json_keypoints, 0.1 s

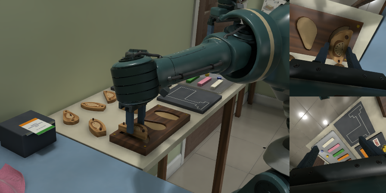R 412 -64 1061, 0 0 -100, 0 100 0, 110. L 267 385 876, 1 0 -100, -42 91 -1, 45. Base. Camera -534 848 1384, 78 -48 -41, -51 -86 4
{"right": {"points": [411.7, -63.8, 1180.5, 411.6, -128.8, 1060.5, 411.7, 1.2, 1060.6]}, "left": {"points": [265.7, 385.5, 995.6, 253.5, 414.6, 875.4, 281.1, 355.5, 875.9]}, "base": [0.0, 0.0, 0.000]}

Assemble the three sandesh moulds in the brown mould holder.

{"left": {"points": [264.1, 380.8, 991.6, 254.3, 404.7, 871.4, 277.1, 356.0, 871.9]}, "base": [-0.1, 0.0, 0.000]}
